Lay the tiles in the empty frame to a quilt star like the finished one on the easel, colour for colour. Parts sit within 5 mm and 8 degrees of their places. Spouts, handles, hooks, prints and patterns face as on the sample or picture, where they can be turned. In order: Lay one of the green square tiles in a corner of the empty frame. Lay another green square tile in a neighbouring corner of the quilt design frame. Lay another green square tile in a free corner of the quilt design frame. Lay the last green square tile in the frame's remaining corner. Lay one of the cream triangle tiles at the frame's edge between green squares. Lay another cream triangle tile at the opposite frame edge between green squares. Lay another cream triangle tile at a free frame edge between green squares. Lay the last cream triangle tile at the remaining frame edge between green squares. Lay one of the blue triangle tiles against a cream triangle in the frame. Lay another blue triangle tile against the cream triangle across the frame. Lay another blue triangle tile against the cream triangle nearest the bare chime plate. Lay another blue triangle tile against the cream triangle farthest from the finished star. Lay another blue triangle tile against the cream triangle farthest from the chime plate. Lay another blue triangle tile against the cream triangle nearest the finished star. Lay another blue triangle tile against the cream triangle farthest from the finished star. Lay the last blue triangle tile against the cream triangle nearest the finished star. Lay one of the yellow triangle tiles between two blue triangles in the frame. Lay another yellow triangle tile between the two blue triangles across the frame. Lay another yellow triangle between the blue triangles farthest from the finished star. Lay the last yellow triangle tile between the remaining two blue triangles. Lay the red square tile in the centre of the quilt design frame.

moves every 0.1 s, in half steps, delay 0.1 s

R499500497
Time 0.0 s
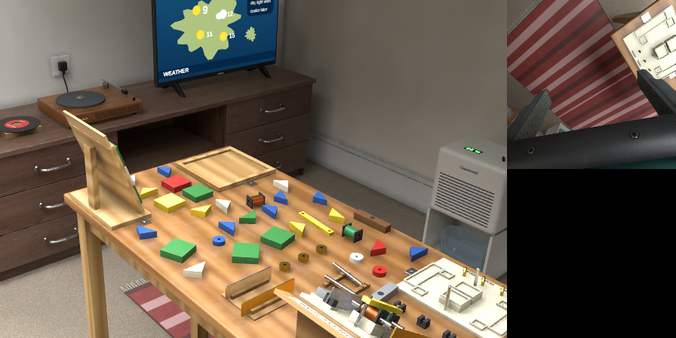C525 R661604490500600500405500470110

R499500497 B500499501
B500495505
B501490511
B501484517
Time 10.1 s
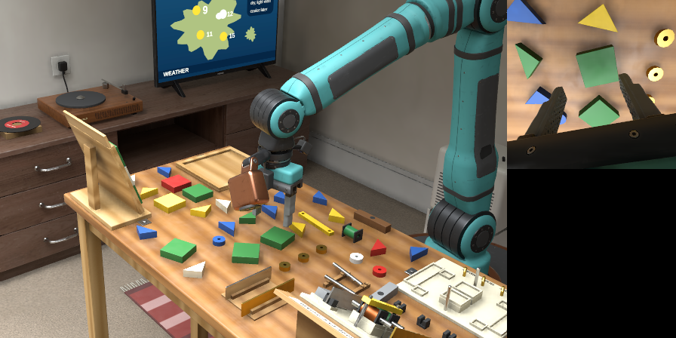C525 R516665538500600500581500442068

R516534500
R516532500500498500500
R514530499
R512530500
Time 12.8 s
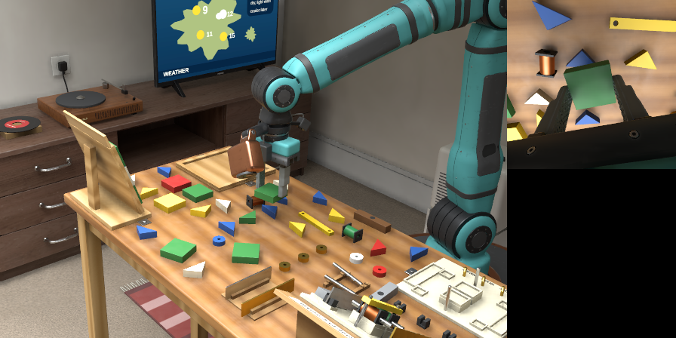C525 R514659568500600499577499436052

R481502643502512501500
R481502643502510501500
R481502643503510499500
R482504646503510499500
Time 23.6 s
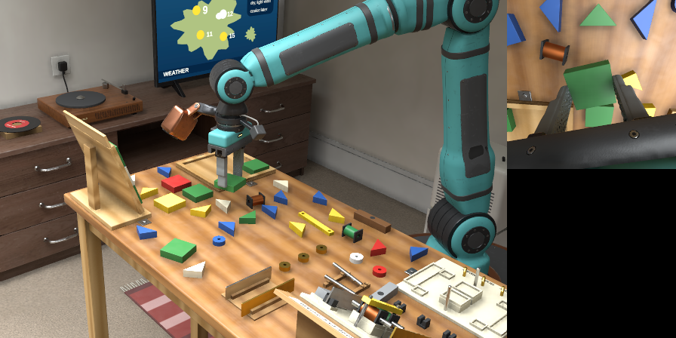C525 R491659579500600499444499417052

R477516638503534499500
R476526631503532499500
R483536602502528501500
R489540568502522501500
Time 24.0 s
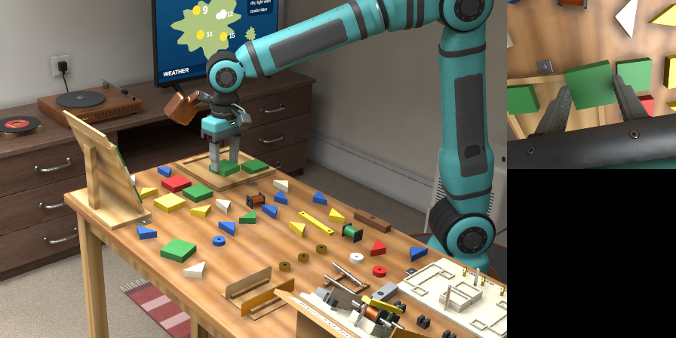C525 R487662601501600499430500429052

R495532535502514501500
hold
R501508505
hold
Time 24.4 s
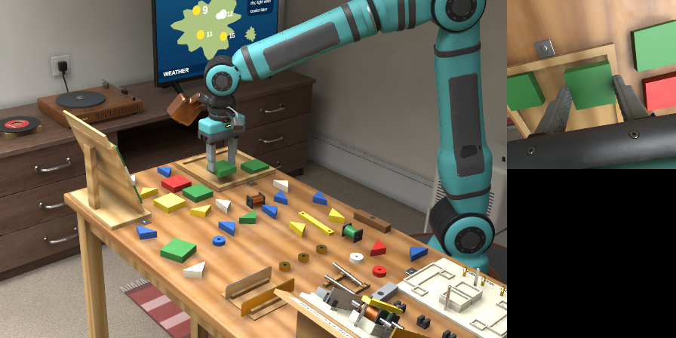C525 R486666607500600499424500435052

hold
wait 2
R503504499
R504508498
R504512498
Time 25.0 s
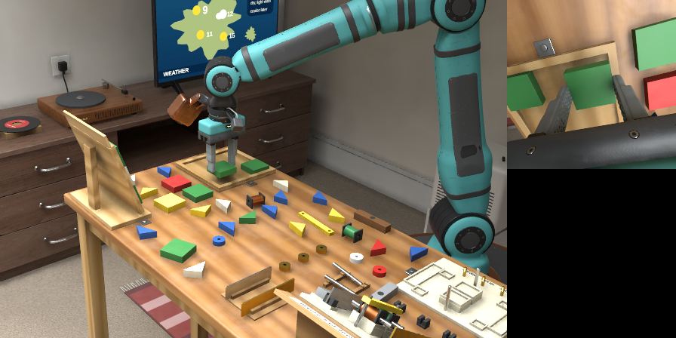C525 R486667607500600500424500435052

R504514498
R503516499
R503516499
R503516499
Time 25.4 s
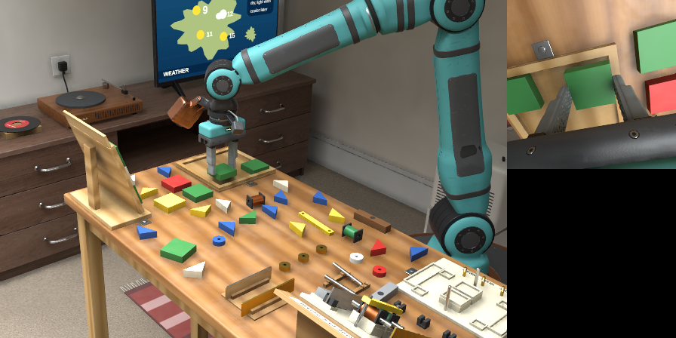C525 R486669607500600500424500435052

R503516499
R503516499
R502514497
R501510494
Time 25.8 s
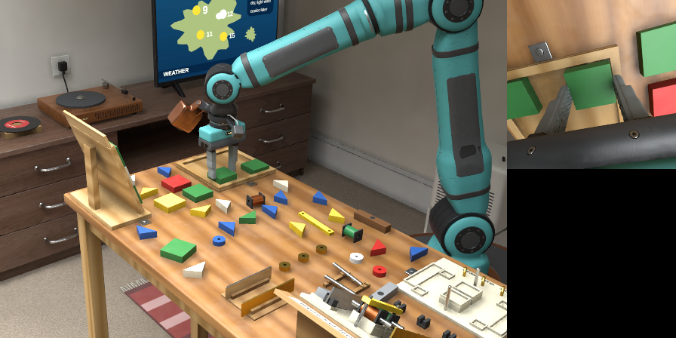C525 R486671607500600499424500435052

hold
hold
hold
hold
R503502495500498500515
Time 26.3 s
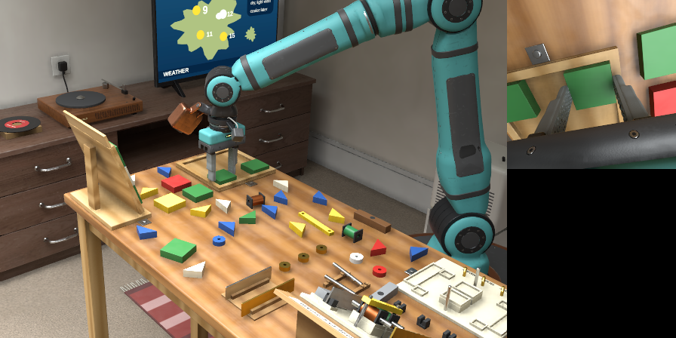C525 R486672606500600500424500435052

hold
hold
hold
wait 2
R502478501
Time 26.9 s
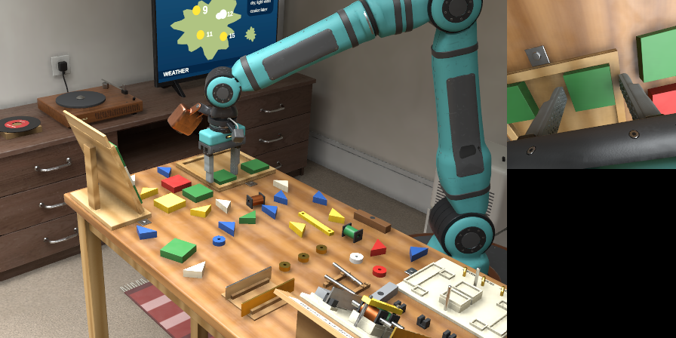C525 R486672606500600500424500434067

R500456496500504500500
R496444472500516500500
R490446443500528500500
R484462411500540500500
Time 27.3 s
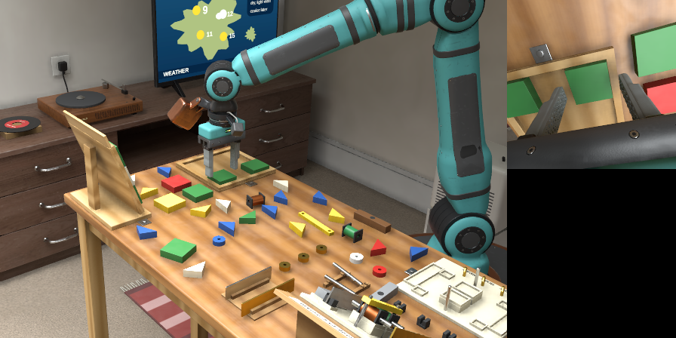C525 R486666604500600500422500438067

R476476389500546500500
R474488377500550500500
R471496370500550500500
R472500368500550500500
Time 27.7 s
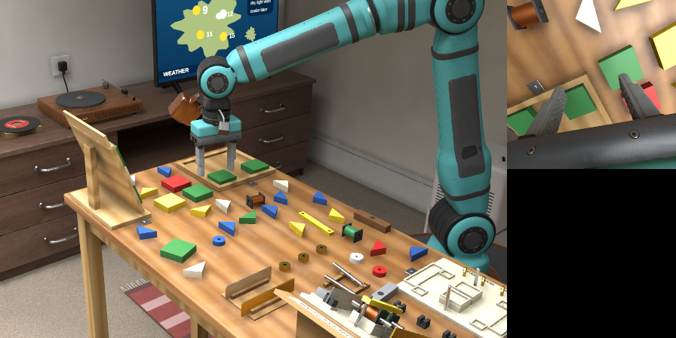C525 R482662587500600500409500459067

R473500367500550500500
R473500367500550500500
R473500367498552499500
R473500367497552501500
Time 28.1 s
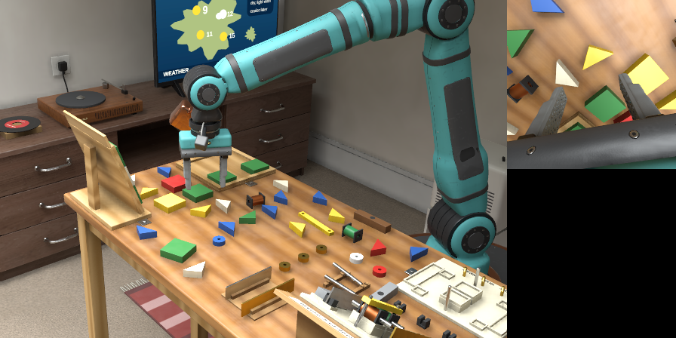C525 R477662566500600501401500486067

R472502368499550502500
R475502368500550500500
R473504367500550500500
R472510368498550499500
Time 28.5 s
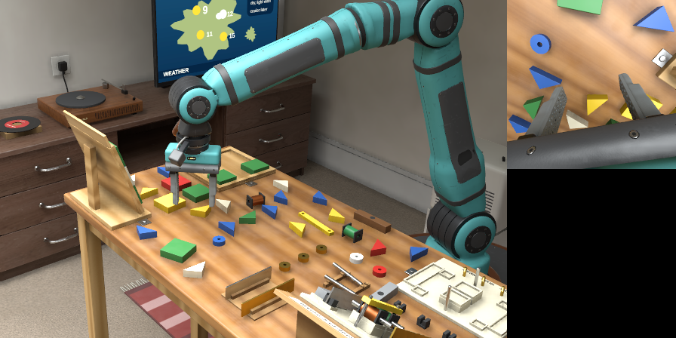C525 R472662545500600501401500515067

R474516374497550501500
R480526399500544500500
R487530429500534500500
R495524462500520500500
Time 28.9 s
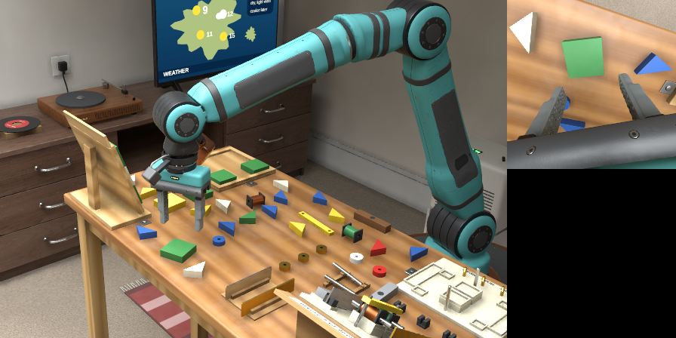C525 R468665526500600501408500540067

hold
R500504496
hold
hold
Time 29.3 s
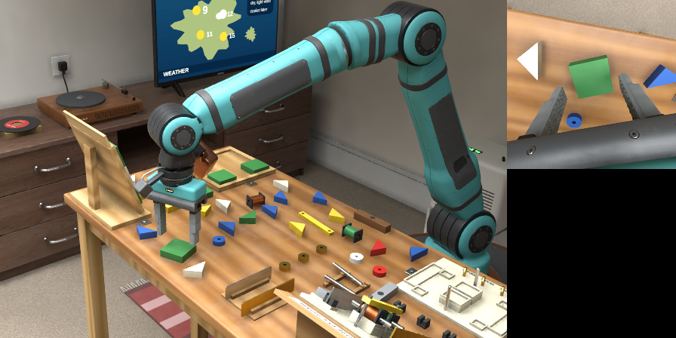C525 R467667523501600500411500546067

R501514503
R502526504499502502500
R502536504
R503536502
R502528501500500500500
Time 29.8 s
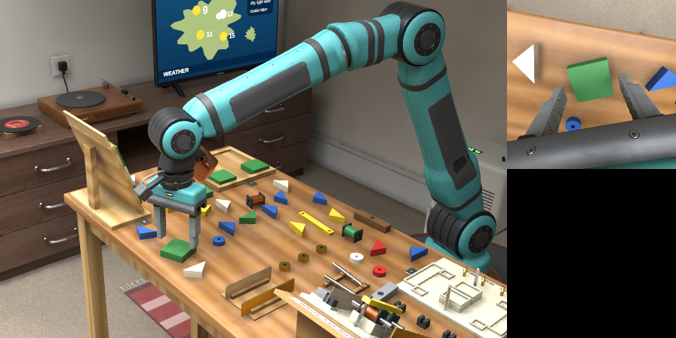C525 R467671523500600500411500546067

R502518501
R502510501
hold
hold
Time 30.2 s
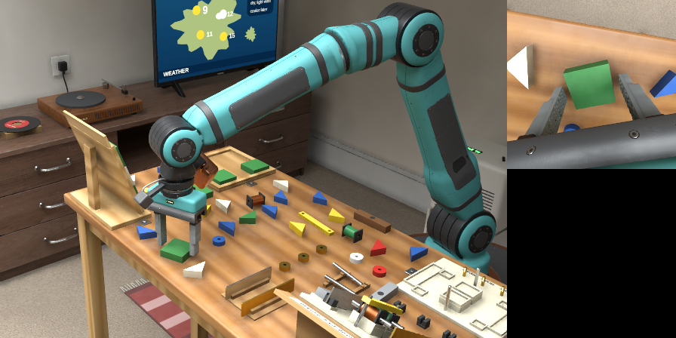C525 R467674523500600500411500546067

R503502499500500500475
hold
hold
R502500501
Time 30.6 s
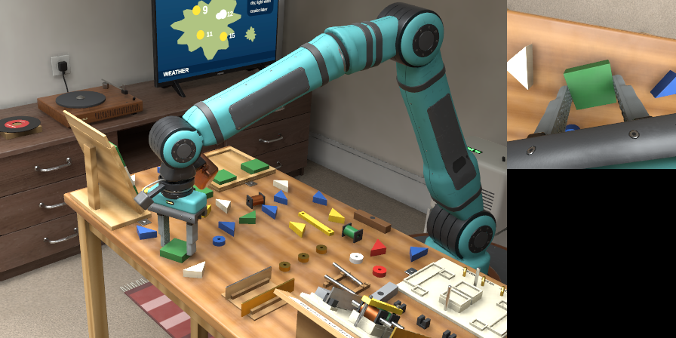C525 R468674523500600500411500546052

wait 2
R502476501
R502450504
R505430522500504500500
R510426548500506500500
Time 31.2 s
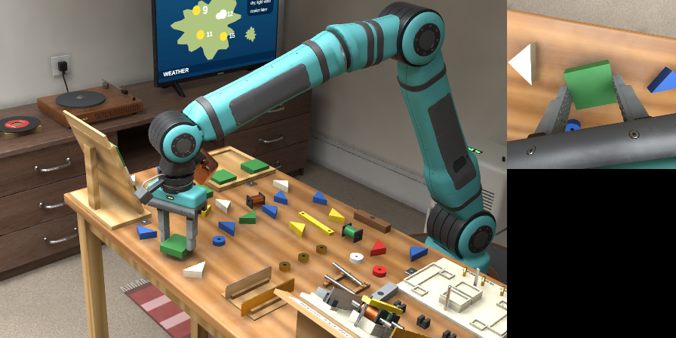C525 R468668524500600500412500547052

R516440585500510500500
R521458611500510500500
R525476632500512500500
R527488640500512500500
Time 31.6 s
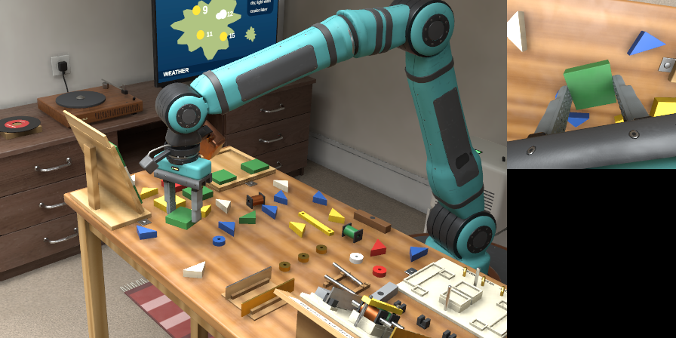C525 R470660539500600500414501551052

R528496643500512500500
R528500643502512501500
R528500643503512499500
R528500643503512499500
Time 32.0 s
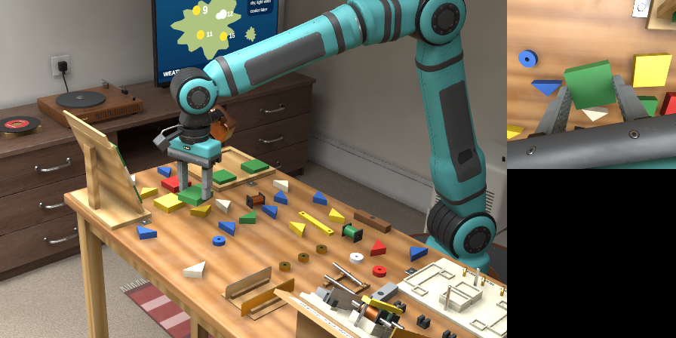C525 R474659562500600499418501557052

R527500640503512499500
R529500642500512500500
R529500642500512500500
R528500643502512501500
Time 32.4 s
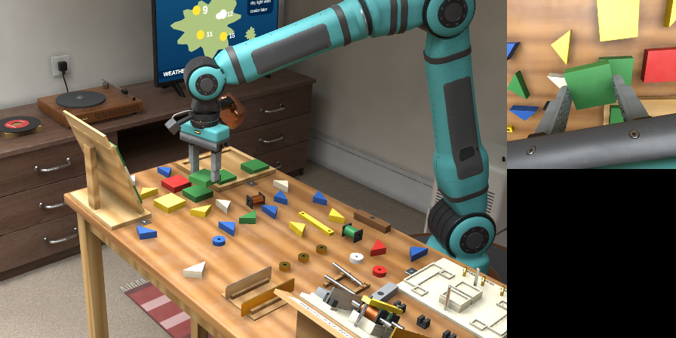C525 R478659585501600499422501562052

R528500643502512501500
R526500642502512501500
R529500642503512499500
R527502640503512499500
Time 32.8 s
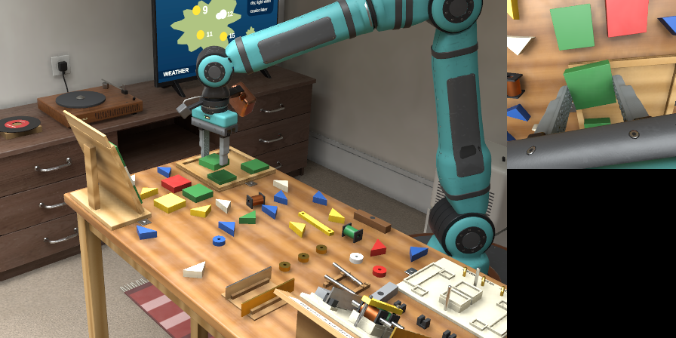C525 R482659608500600499426501567052

R527502640503512499500
R528504643500512500500
R529514642500512500500
R525524635502512501500
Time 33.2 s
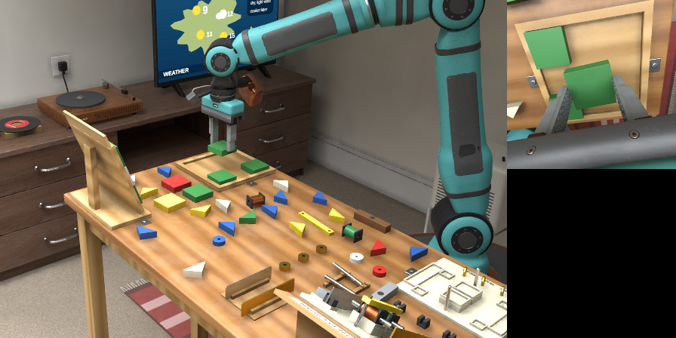C525 R486660630500600499431501572052

R521534604503510499500
R514540569503508499500
R507532535
hold
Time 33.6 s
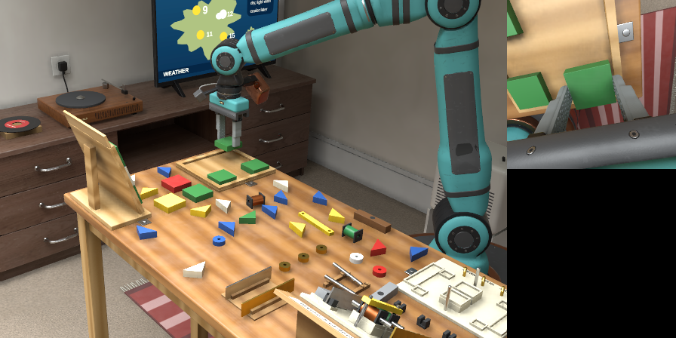C525 R489665643501600500434501575052

R502506504
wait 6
R504502498
R504506498500502500500
R502510497
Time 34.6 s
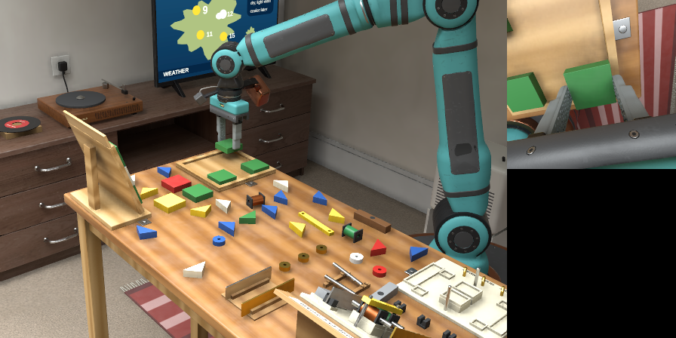C525 R489667645501600500435501576052

R501514498
R501516498
R503516499
R503516499
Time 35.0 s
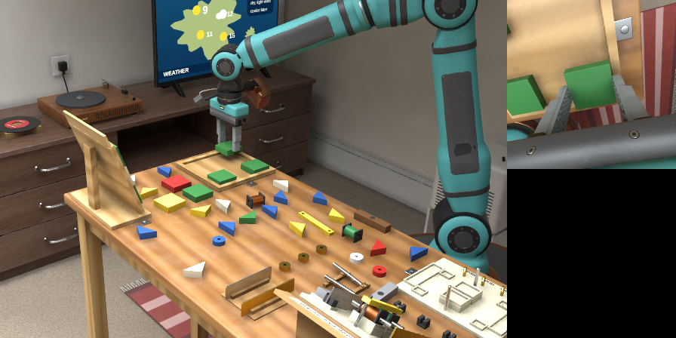C525 R489669644501600500435501576052

R503516499
R503516499
R503514502
R501512505
